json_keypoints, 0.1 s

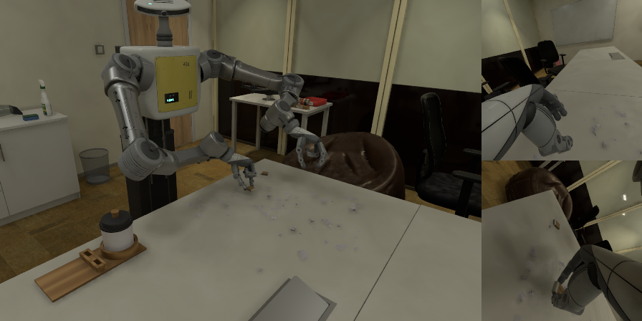R 462 60 788, 50 -5 -87, 16 99 3, 12, tips 15 28 134, 17 65 136, 7 48 73, -11 44 65. L 693 130 922, 31 -31 -90, -81 -59 -8, 38, tips 14 -23 134, 26 -78 135, 7 -78 135, -11 -44 71. Base. Camera 1160 -887 1365, -57 73 -37, 78 62 2
{"right": {"points": [402.6, 65.7, 892.3, 459.6, 43.7, 787.8, 464.7, 75.4, 788.9], "thumb": [14.9, 28.2, 134.2], "index": [16.7, 65.0, 135.9], "middle": [6.6, 48.0, 73.3], "ring": [-10.9, 44.4, 64.7]}, "left": {"points": [655.0, 166.8, 1030.1, 669.2, 112.7, 920.0, 716.2, 147.0, 924.7], "thumb": [14.1, -23.4, 134.3], "index": [25.6, -77.9, 135.1], "middle": [7.0, -78.2, 135.2], "ring": [-11.0, -43.8, 71.1]}, "base": [0.0, 0.0, 0.000]}

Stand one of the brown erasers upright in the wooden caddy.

{"right": {"points": [402.7, 65.9, 899.2, 460.2, 49.9, 794.6, 463.4, 69.6, 795.3], "thumb": [14.9, 33.6, 133.2], "index": [17.5, 59.5, 134.1], "middle": [6.5, 47.8, 72.9], "ring": [-10.9, 44.4, 64.6]}, "left": {"points": [655.1, 166.9, 1030.1, 669.1, 112.8, 919.9, 716.4, 147.3, 924.7], "thumb": [13.8, -23.5, 134.3], "index": [25.6, -77.4, 135.1], "middle": [7.1, -79.0, 135.1], "ring": [-11.0, -43.8, 71.2]}}
